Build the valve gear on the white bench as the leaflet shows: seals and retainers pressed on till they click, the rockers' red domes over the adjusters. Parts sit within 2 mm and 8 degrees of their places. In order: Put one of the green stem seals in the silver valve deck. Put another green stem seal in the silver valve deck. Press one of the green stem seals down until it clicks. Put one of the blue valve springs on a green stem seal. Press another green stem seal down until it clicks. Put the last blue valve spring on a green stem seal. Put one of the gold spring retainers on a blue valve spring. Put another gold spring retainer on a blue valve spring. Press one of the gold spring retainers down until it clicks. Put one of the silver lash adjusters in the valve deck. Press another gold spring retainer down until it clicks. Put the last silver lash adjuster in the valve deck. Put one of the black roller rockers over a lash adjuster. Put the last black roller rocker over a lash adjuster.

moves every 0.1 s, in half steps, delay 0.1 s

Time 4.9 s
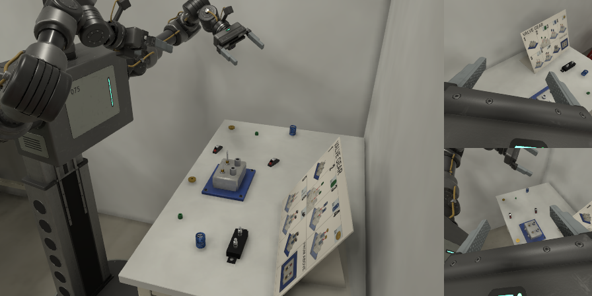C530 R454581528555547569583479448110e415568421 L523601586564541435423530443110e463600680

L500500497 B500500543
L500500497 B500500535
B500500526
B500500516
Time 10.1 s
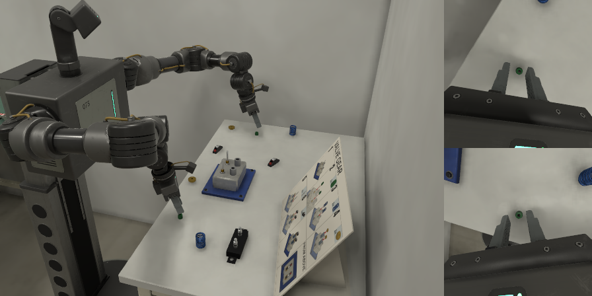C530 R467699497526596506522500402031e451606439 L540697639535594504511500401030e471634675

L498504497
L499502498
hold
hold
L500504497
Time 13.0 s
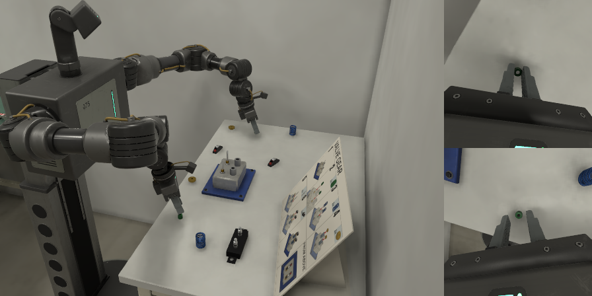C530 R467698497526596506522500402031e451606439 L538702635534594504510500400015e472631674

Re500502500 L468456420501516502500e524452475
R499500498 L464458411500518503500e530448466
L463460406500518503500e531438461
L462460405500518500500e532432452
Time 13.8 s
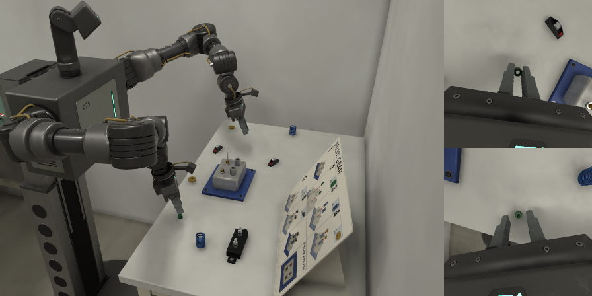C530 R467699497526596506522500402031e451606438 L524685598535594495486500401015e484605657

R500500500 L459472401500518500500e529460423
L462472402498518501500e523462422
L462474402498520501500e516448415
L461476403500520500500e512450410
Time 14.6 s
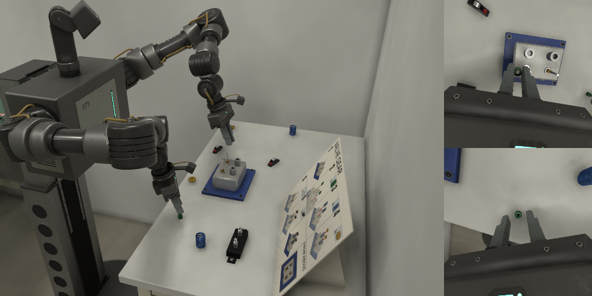C530 R467698497526596506522500402031e451606438 L507675558532594487460501408015e492586623

L493508483500504500500
L497510495
hold
hold
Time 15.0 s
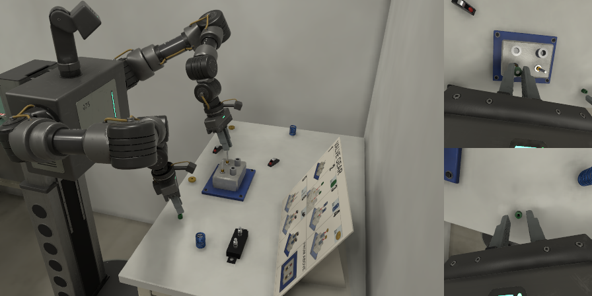C530 R467698497526596506522500402031e451606438 L505676553531594486457501409015e494587617

hold
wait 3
L500498503
hold
L500500500
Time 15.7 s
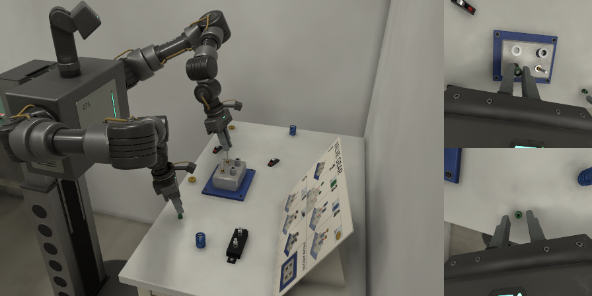C530 R467698497526596506522500402031e451606438 L505676553531594486457501409015e494587618

hold
hold
L500502500
L501504502
L500506503
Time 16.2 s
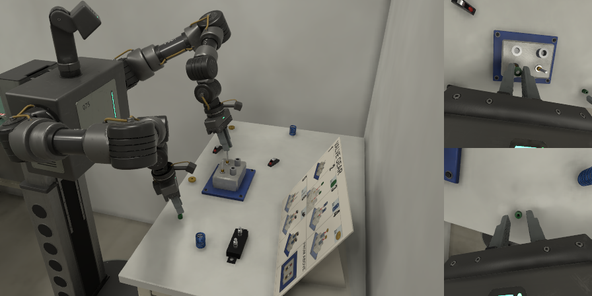C530 R467698497526596506522500402031e451606438 L506676553531594486457501409015e494587618

L500508503
L501510502
L500512500
L500512500
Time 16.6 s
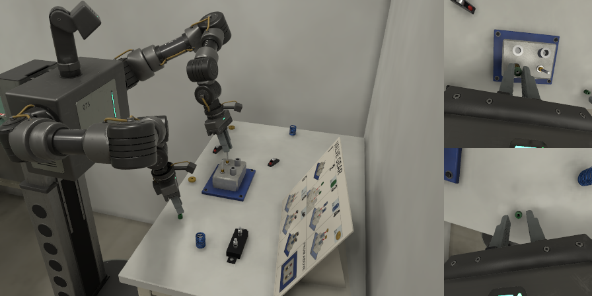C530 R467698497526596506522500402031e451606438 L506678554531594486457501410015e494588618

L500510500
L500508500
L500506500
hold
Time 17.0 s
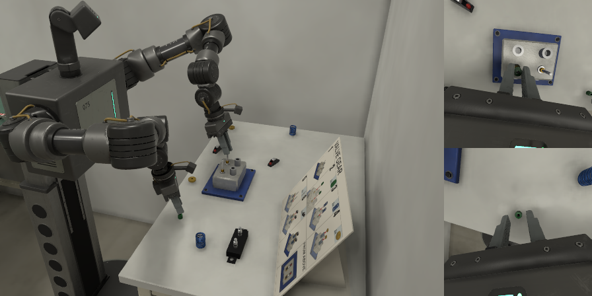C530 R467698497526596506522500402031e451606438 L506681554531594486457501409015e495590617

L500500500
hold
hold
R500504500 L500508500
R500510500 L500518500
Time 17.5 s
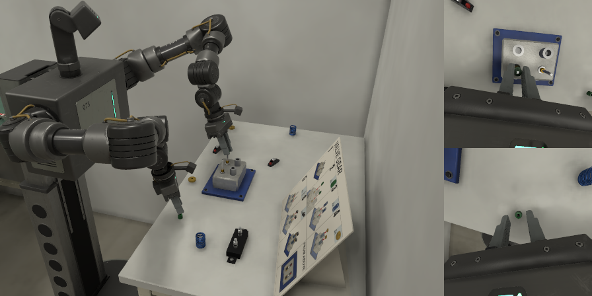C530 R467698497526596506522500402031e451606438 L506681554531594486457501409015e495590617

R501520502 L500528500
R501526502500500497500 L500534500
R500528500 L500532500
R500524500 L500524500
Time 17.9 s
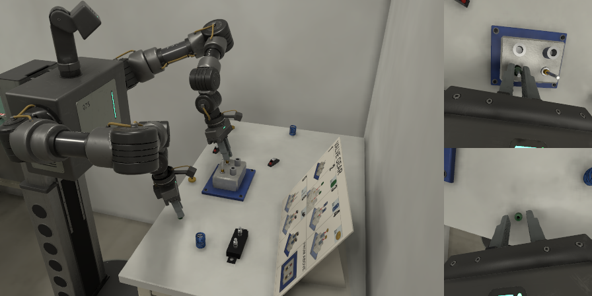C530 R467703497527596506522500402031e452610439 L506687554531594486457501410015e497594616

R498516501 L500512500
R498510501
R500506500
hold
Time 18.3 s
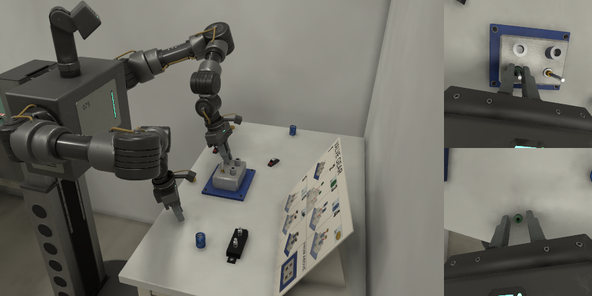C530 R467706497527596506522500402031e453614439 L506690554531594486457501410015e498597616

hold
R500498500500500500470 L500500500500500500510
L500500500500500500506
hold
hold
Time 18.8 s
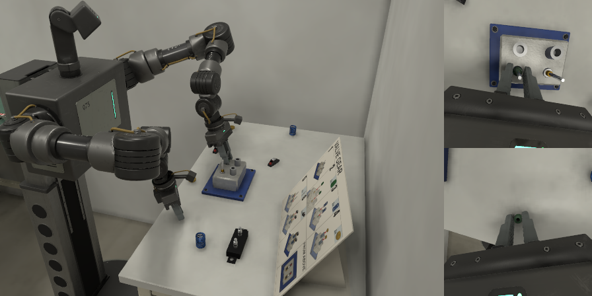C530 R467706497527596506522500402015e453614439 L506690554531594486457501410025e498597616

hold
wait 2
L502492499
L503486498
L503484498
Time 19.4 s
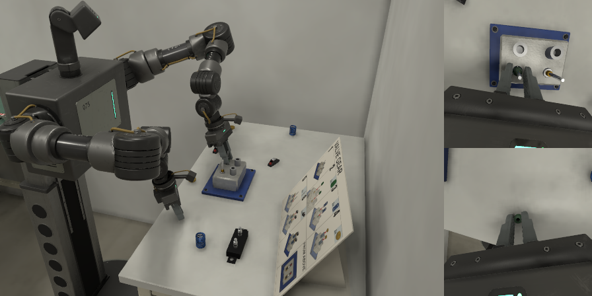C530 R467706497527596506522500402015e453614439 L506689554531594486457501410021e498597616

L504484499
hold
L500496500
hold
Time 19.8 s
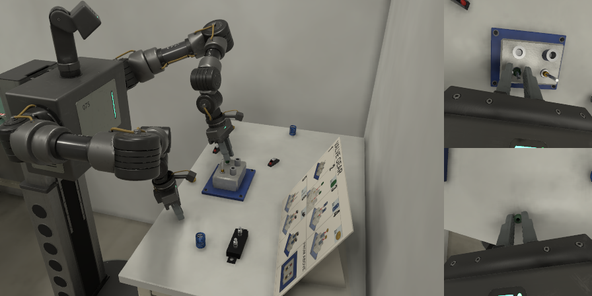C530 R467706497527596506522500402015e453614439 L507686554531594486457501409021e497595617

L500500500500500500488
hold
L500500500
hold
L500500500
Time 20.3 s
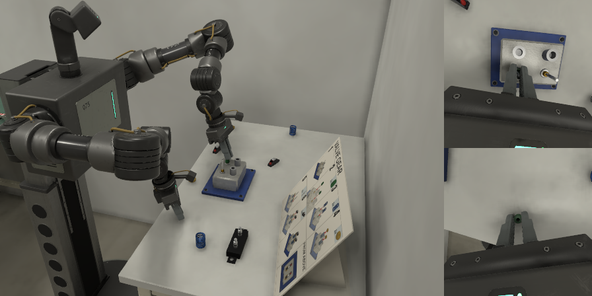C530 R467706497527596506522500402015e453614439 L507686553531594486457500409007e497595617

L500502500
L500508500
L500512500
L500516500e503504498
L500522500
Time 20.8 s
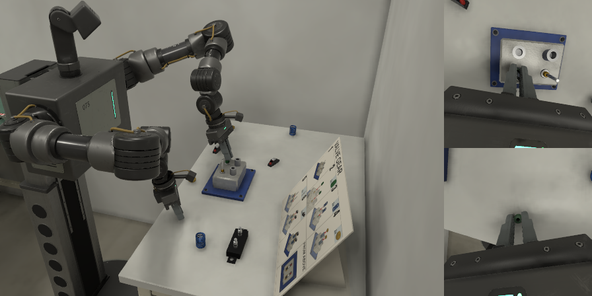C530 R467706497528596506522500402015e453614439 L507687553531594486458500409007e497595616

L501526502
L501526502
L501528502
hold
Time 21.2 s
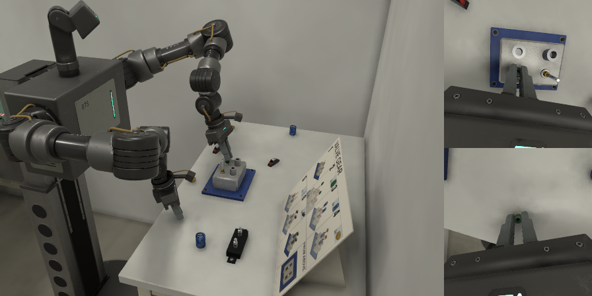C530 R466706497528596506522500402015e453614439 L506687553532593485458501409007e497595616

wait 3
R507502500
R510502500
hold
hold
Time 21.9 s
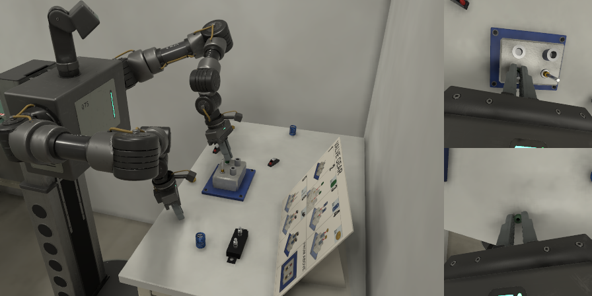C530 R467706497528596506522500402015e453614439 L506687553532593485458501409007e497595616

R503496500 L501520502501500504509
R504488502 L501510502
R510472507 L501490502
R516456518 L504466502500500500500
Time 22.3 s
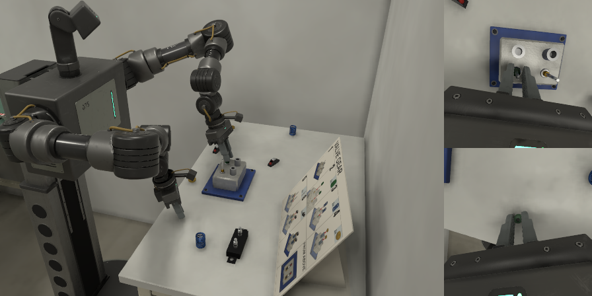C530 R468705498528596506522500402015e453613439 L506688553531594486458500409016e497595616

R525440536 L505442507
R534430547 L508436514499498498500
R543428558e505440553 L522442531499494498500
R552432566e507444561 L538450547500492500500
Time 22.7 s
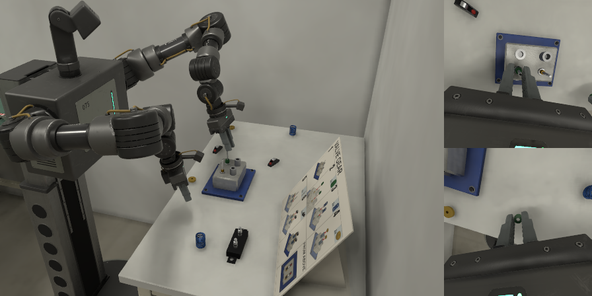C530 R474691506528596506522500402015e453603445 L508676556532594486458500409016e494589620

R558436572 L553462561499488498500
R560442575 L564470573500486497527e479496567
R562454576 L566478579500486497500e477502565
R563462578 L568480582499484496500e477508565
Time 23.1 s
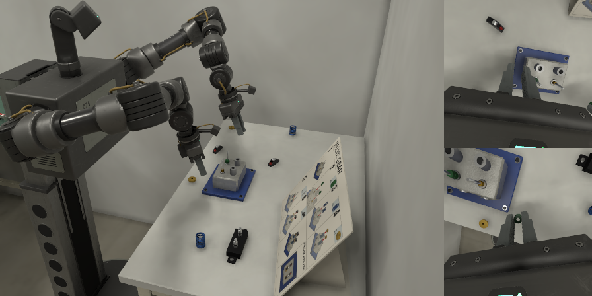C530 R486678521527596506522500402015e455593459 L520668570534593488467500406017e490586633

R559478576 L566486583499484496500e480514558
R554490569 L568490582499484496500e483516552
R541502552 L568498582499484496500e485518545
R529510534 L569504583499484496500e488520538
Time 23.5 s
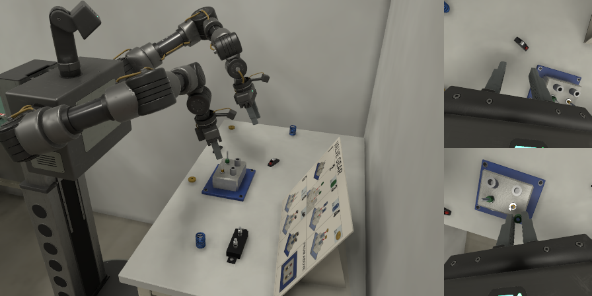C530 R499674537527596506522500402015e457592477 L535665587538592491478500402043e485589646

R513512515 L567510580500486497500
R505510504 L567516577500486497500
L567524577501484494500
R499504498 L566530579501484494500
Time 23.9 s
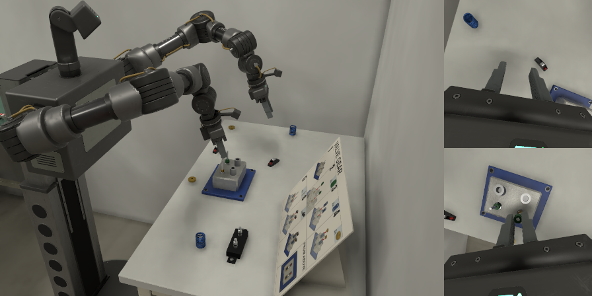C530 R502676540528596506522500402015e458594483 L550668605540592495489500401043e483594653

L567534580501486494500
L564538577499486496500
L563544575499486496500
L562546574501486494500
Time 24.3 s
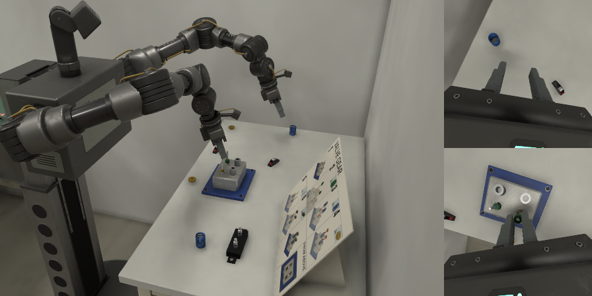C530 R501676540528596506522500402015e458594482 L564675622542591500500500400043e484601656

L559548569501486494500
L553548561502488496500
L542544546500490497500
L528536529500494497500
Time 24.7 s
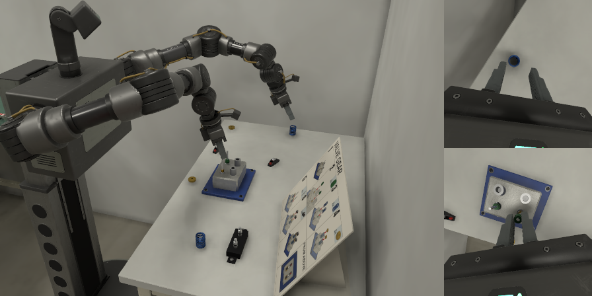C530 R502676540528596506522500402015e458594482 L576686637544590505509500400043e488608653

L515526514500496497500
L505516504
hold
L499502498
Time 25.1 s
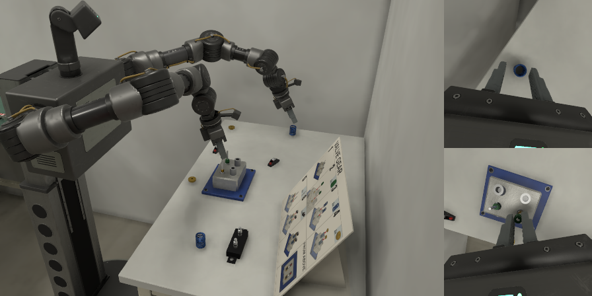C530 R501676540528596506522500402015e458594482 L579691640545589506512500401043e490613651

hold
hold
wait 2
R497498500
R496498501
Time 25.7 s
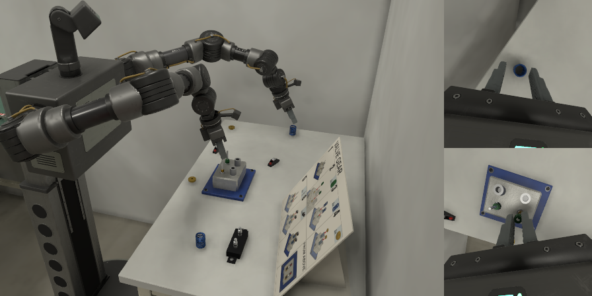C530 R501676540528596506522500402015e458594482 L579691640545589506512500401043e490613651

hold
R497500500
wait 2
R500502497
R500504497
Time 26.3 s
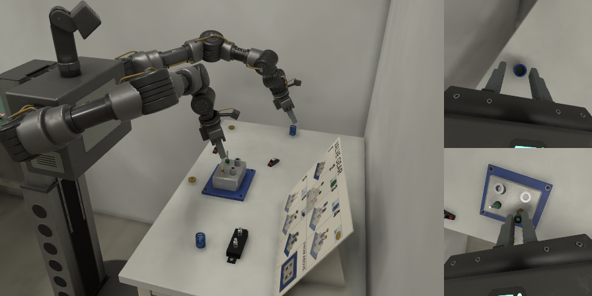C530 R501676540528596506522500402015e458594482 L579691640545589506512500401043e490613651

R500506497
R499510498
R500512500
R500510500
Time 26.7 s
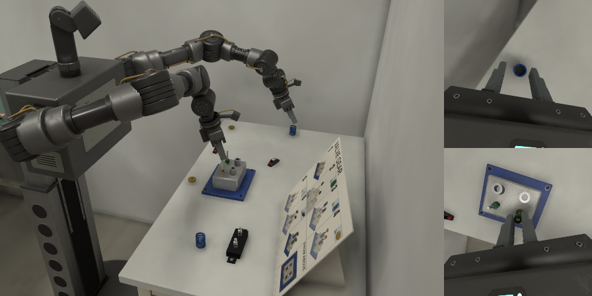C530 R501677540528596506522500402015e458595482 L579691640545589506512500401043e490613651

R500510500
R500510500
R500508500
R499506498
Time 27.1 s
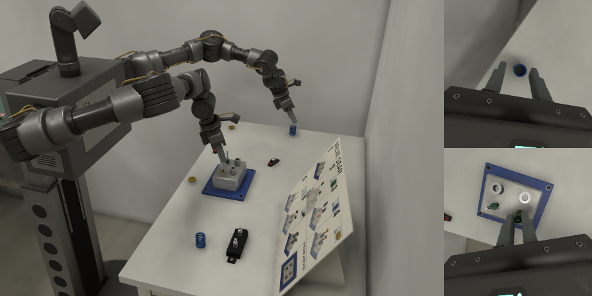C530 R501680540528596506522500402015e459596482 L579691640545589506512500401043e490613651

hold
hold
hold
R500508500 L500502497
R500518500 L501508494
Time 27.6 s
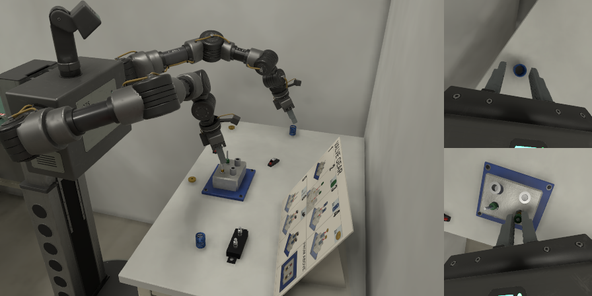C530 R501681540528596506522500402015e459597482 L579691640545589506512500401043e490613651

R500528500 L499516491
R500534500 L499522491
R499530498 L500524493
R499522498 L499524496
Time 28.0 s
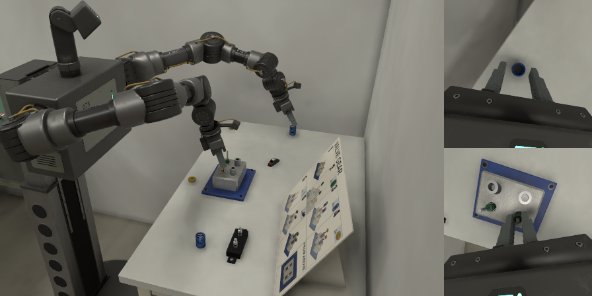C530 R501685540528596506522500402015e460601482 L578694639545589506512500401043e490615651

R500512500 L499524498
L500522500
L500514500
L499508498
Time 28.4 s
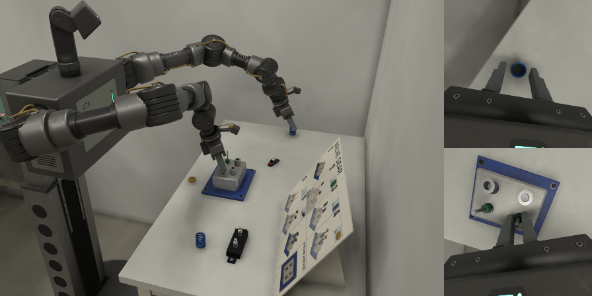C530 R501689540528596506522500402015e461603482 L579700638545589506512500401043e491618650

R499498498 L499504498
hold
hold
R500500500501500502510 L500498500500500500460
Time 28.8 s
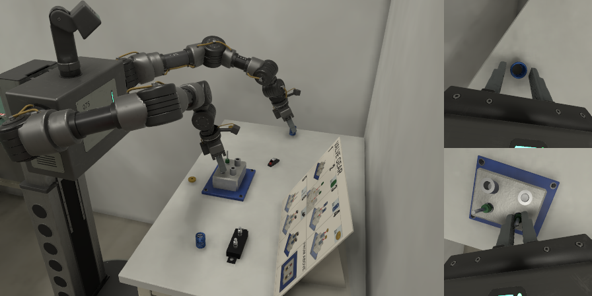C530 R501689540528596506522500402015e461603482 L578701638545589506512500401043e491618650

R500500500501500502506 L500498500500500500460
R500500500500500500500 L500498500500500500460
L499500498500500500464
hold
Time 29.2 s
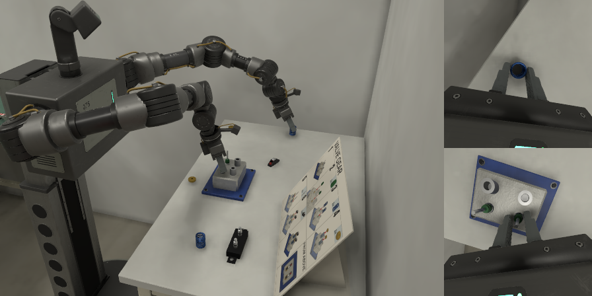C530 R501689540527596506522500402023e461603482 L579701638545589506512500401030e491618650

hold
hold
R502494499
R506488501
R507484503
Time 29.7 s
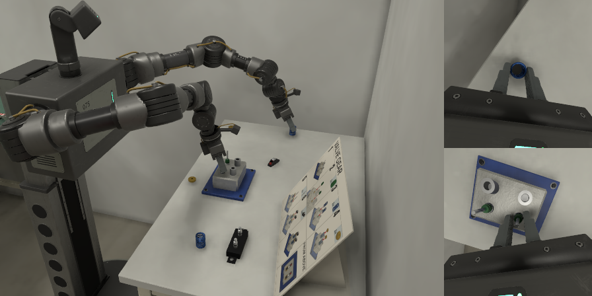C530 R501689540527596506522500402021e461603482 L578701638545589506512500401028e491618650

R506486501
R503492500
hold
hold
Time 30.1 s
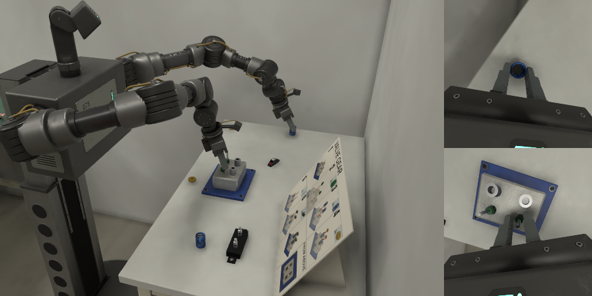C530 R502686540527596506522500402021e460601483 L578701638545589506512500401028e491618650

R500500500500500500488
hold
hold
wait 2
R500502500
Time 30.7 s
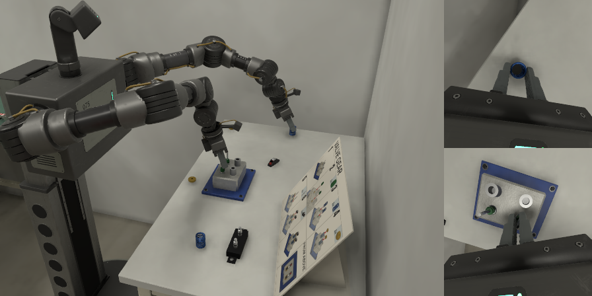C530 R502686540527596506522500402007e460601483 L578701638545589506512500401028e491618650

R500504500
R499510498
R499514498
R500518500
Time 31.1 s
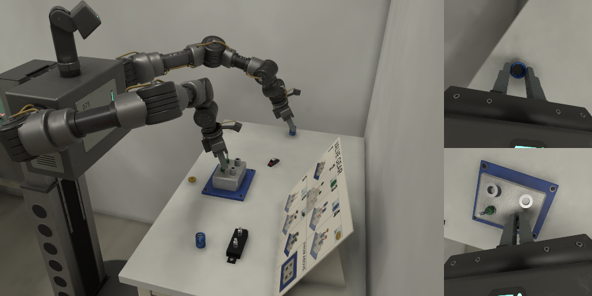C530 R502687540527596506522500402007e460602483 L578701638545589506512500401028e491618650

R500522500
R500526500 L503500500
R502526499
L503502500
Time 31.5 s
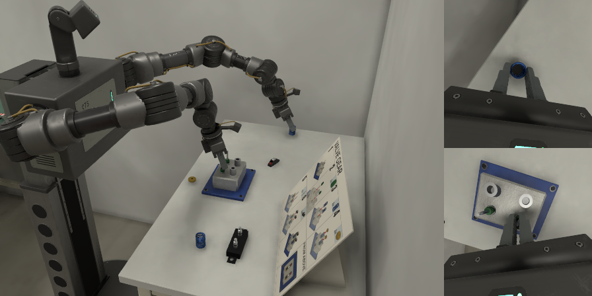C530 R502687540528596506521500402007e460602483 L578700638545589506512500401028e491618650

hold
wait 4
L506504498
hold
L506504498
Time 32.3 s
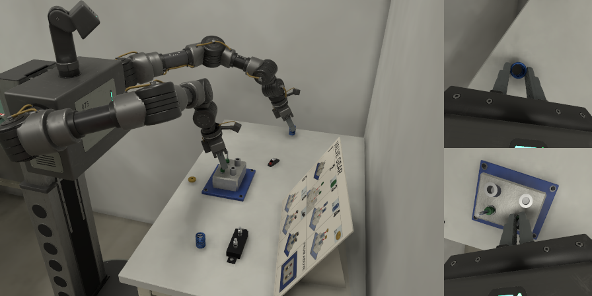C530 R502687540528596506521500402007e460602483 L578701638545589506512500401028e491618650

hold
hold
R502520499500500503509 L503498500
R500510500 L502492499
R500492500 L496482491500502500500
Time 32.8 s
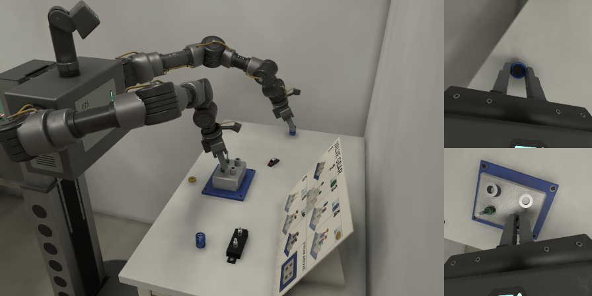C530 R502687540528596506521500402007e460602483 L578700638545589506512500401028e491618650

R500470497 L486472480500504500500
R499448491 L470462465500506500500
R493442483 L455458451500510500500
R488452466499502498500 L443460437500512500500
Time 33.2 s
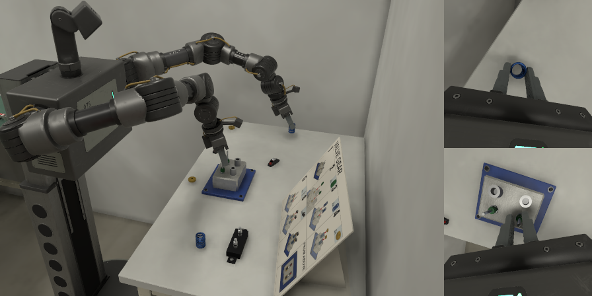C530 R503682540527596506521500402016e459598482 L576695634545589504509500400028e489614653

R487468448499504498527 L436464427498514501500
R484484426502506499500e488480428 L434468424500514503500
R480498409502508499500e485488413 L434468421501514502500
R475506400500508500500e483496407 L433468420500514500500
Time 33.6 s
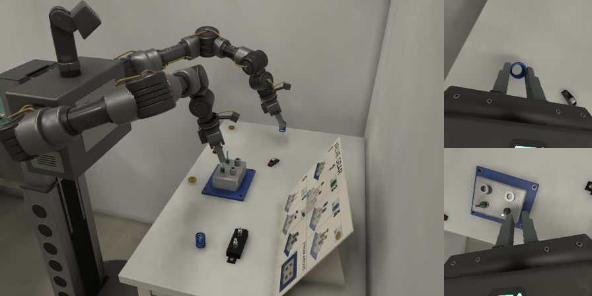C530 R500674529528596505519500402017e457592471 L562687620546589500499500400028e485609657

R473510396500508500500e480504406 L432468421500514500500
R474514401500508500500e476508411 L433470423500514503500
R475518403500508500500e471510410 L433474423500516503500
R475522403500508500500 L432476421500516503500
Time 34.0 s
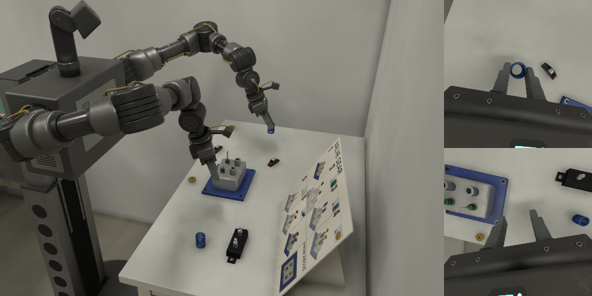C530 R494676507529596504513500401043e452592451 L548680603546589495489500401028e485604656

R475524400499508498500 L431474419500514500500e510466466
R475526400499508498500 L429476418500514500500e513464459
R475528403500508500500 L429478420501516502500e514466454
R476532411500508500500 L431480419500516503500e515466445
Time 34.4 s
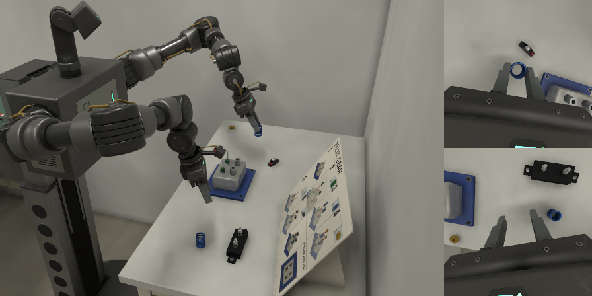C530 R489681486530595502507500400043e444596432 L533674586545589490478500402028e487597649

R479534422500506500500 L431482419500516503500
R486532439500504500500 L431482419501516502500
R490528458500504500500 L431484424500514500500e510462427
R494520477 L437490429498512501500e501452426
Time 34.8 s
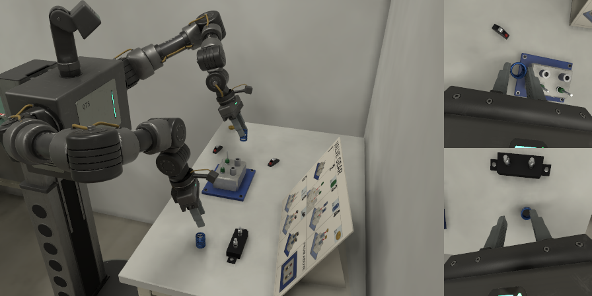C530 R485688469530595501502501400043e436602418 L518670569543589485467501406028e490590636

R497514492 L447496439498512501500e497456433
R499506498 L463502458500510500500
L476508473
L488510486
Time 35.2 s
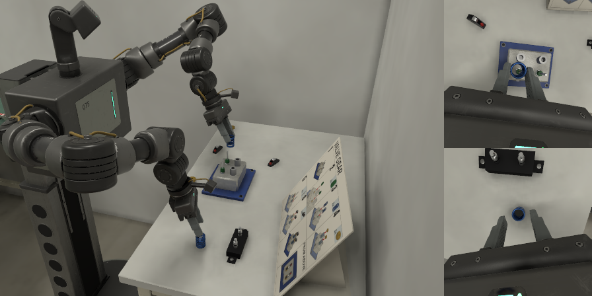C530 R484691466530595501501500400043e435605416 L507669556542589482459501409028e490582622

R501500502 L495510496
hold
hold
L500500500500502500500
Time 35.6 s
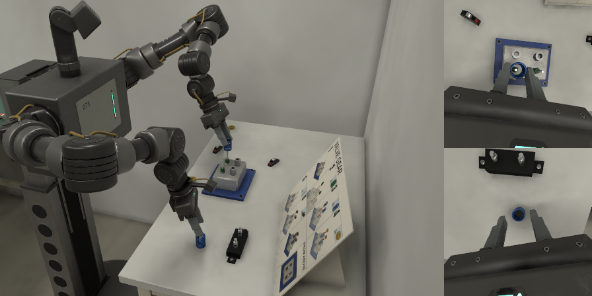C530 R484691466530595501501500400043e435605416 L505671554542589481458500409028e491582619

hold
hold
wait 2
L498498501
L497496500
